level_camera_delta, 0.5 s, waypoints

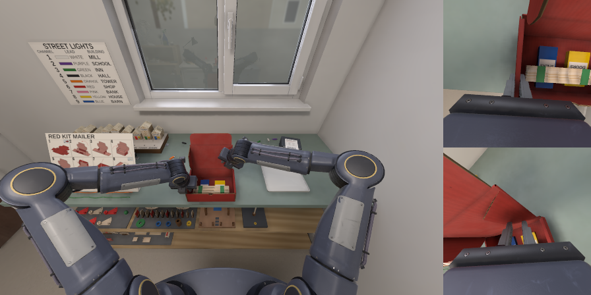R 21 538 521, -25 81 53, 87 43 -23, 20. L -163 617 418, 0 95 31, 100 0 0, 9. Base. Head 0 40. Camera 1411, 0 65 76, 100 0 0

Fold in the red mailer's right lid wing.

R500502506500500500501 L500503500500501500491 B500500500
